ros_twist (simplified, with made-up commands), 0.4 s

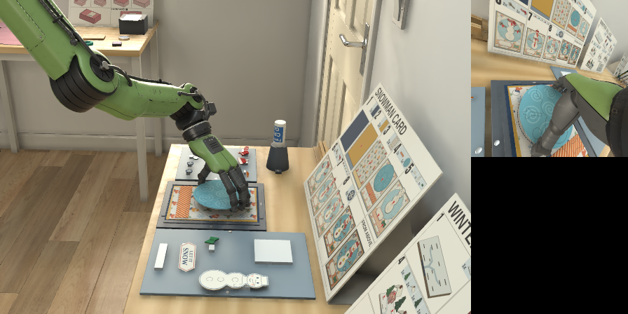R 306 -555 25, -1 -3 -100, -46 -89 3, 96, tips 15 -22 117, 21 115 118, 4 116 120, -13 111 120. Base. Camera -694 -877 645, 86 25 -45, 29 -96 2

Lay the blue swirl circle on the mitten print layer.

twist: {linear: {x: 0.000, y: 0.000, z: -0.034}, angular: {x: 0.05, y: 0.01, z: -0.01}}
gripper: {position: 0.096}
thumb: {thumb_x: 0.000, thumb_y: 0.000, thumb_z: 0.000}
index: {index_x: 0.000, index_y: 0.000, index_z: 0.000}
middle: {middle_x: 0.000, middle_y: 0.000, middle_z: 0.000}
ring: {ring_x: 0.000, ring_y: 0.000, ring_z: 0.000}
cmd_vel: {linear: {x: 0.000, y: 0.000}, angular: {z: 0.000}}
